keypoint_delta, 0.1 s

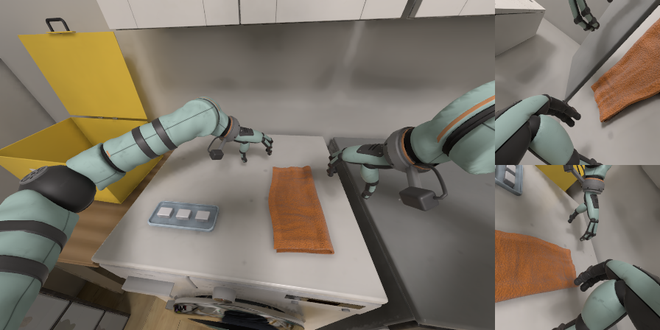R 204 263 238, 15 98 10, -52 0 85, 64, tips 13 1 105, 18 77 106, 3 78 106. L 18 310 396, 16 96 21, -95 21 -24, 64, tips 13 -1 105, 18 -78 106, 3 -77 105. Base. Head 6 24. Camera 469, -2 66 75, 100 3 0

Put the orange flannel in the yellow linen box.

R496504502503499494505499506t500498500i500502500m500501500 L516491483479498495483505515t500502500i500499500m500498500 B500500500 E500500
